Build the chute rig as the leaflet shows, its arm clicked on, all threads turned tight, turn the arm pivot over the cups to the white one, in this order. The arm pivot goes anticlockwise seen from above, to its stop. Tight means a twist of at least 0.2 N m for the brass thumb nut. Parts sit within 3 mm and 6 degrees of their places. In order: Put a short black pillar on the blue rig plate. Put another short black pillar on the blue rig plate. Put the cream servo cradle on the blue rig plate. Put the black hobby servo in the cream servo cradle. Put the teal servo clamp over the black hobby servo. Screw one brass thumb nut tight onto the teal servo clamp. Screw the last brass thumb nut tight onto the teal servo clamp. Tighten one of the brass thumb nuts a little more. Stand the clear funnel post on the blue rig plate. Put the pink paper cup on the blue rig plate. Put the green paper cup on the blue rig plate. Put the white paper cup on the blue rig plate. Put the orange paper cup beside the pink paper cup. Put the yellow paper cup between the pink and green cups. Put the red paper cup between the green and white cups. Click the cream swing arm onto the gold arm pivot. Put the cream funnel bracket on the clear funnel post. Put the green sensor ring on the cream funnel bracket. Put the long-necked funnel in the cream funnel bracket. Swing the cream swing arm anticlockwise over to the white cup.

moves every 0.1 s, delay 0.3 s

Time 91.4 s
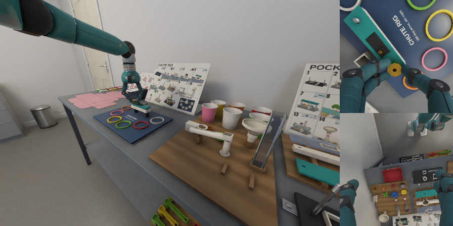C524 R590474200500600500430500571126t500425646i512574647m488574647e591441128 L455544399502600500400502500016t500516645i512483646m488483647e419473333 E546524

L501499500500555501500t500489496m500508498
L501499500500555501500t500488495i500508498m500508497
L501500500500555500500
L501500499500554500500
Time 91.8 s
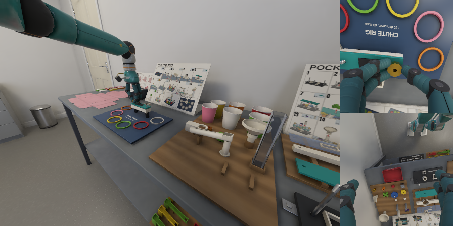C524 R590474199500600500430500571126t500425646i512574647m488574647e591441128 L455544399502600500433502574016t500516646i512484646m488484647e420474334 E546524

L501499499501554500500
L501499499500555500500
L501499499500555500500
L501499499500555500500
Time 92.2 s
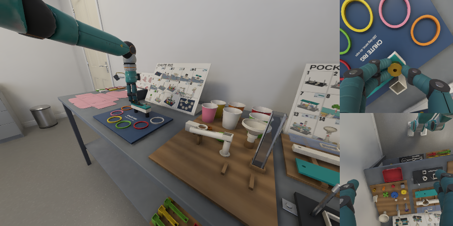C524 R590474200500600500430500571126t500425646i512574647m488574647e591441128 L456544399502600500510500600015t500516646i512484646m488485646e420474334 E546524

L500499499501555500500
L500499499501554500500
L500499499500554500500
L500499499500555500500
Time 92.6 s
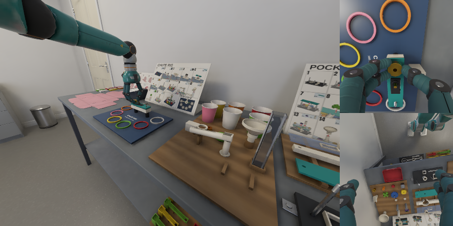C524 R590474200500600500430500571126t500425646i512574647m488574647e591441128 L456544399502600500581499559015t500516645i512484647m488484646e419475333 E546524

L500499499500555500500
L499499499500555500500
L499499499500555500500
L499499499501554500500
